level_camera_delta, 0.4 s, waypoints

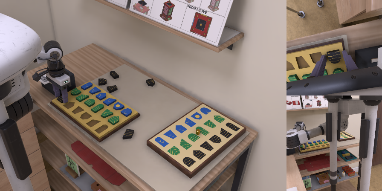R -344 875 1133, 0 100 0, -72 0 69, 48. Base. Camera 1722, 0 61 79, 100 -1 0

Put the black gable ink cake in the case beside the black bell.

R642484556500453500500 B500500500
